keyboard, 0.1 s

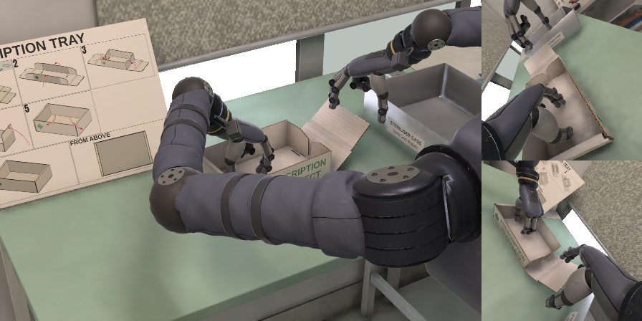R 219 752 1355, -8 100 5, -87 -9 49, 84, tips 16 -3 125, 24 96 125, 6 96 125, -10 40 66, -22 39 60. L 3 850 1275, 1 100 -1, -83 0 -56, 48, tips 15 -15 124, 23 -78 125, 6 -79 125, -10 -40 66, -21 -39 60. Base. Camera 882, -1 54 84, 100 1 0

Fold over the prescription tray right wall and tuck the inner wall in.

R> d2 w3 x7 thumb 0 2 0 index 0 -2 1 middle 0 -3 0 L> d1 f7
